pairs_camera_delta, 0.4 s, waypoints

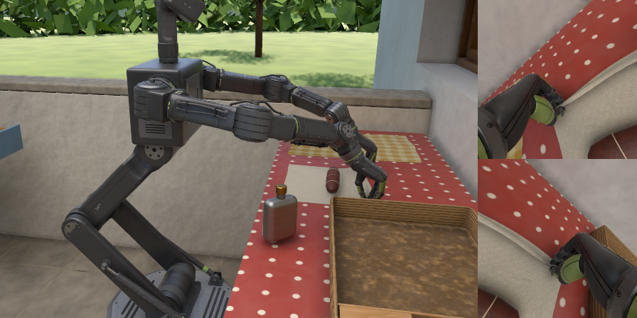R 390 118 1321, 0 95 32, 98 6 -18, 0, tips 15 31 123, 20 45 124, 4 44 124, -13 47 122, -28 49 110. L 435 38 1549, 1 95 32, -98 -5 19, 0, tips 16 -32 123, 22 -45 124, 5 -44 124, -12 -48 122, -27 -49 109. Base. Camera 565, 1 -94 -33

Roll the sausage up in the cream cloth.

R: position x=-6 y=-17 z=-6 rotation rx=-0.2 ry=+0.0 rz=+0.0 thumb thumb_x=+1 thumb_y=+13 thumb_z=-4 index index_x=-1 index_y=-7 index_z=-3 middle middle_x=+0 middle_y=-1 middle_z=-1 ring ring_x=+0 ring_y=+0 ring_z=+0 little little_x=+0 little_y=+0 little_z=+0 | L: position x=-5 y=-19 z=-4 rotation rx=+0.1 ry=+0.0 rz=-0.1 thumb thumb_x=+1 thumb_y=-10 thumb_z=-2 index index_x=-2 index_y=+7 index_z=-3 middle middle_x=+0 middle_y=+2 middle_z=-1 ring ring_x=+0 ring_y=-1 ring_z=+0 little little_x=+0 little_y=+0 little_z=+0 | base forward=+0 left=+0 turn_left=+0.0
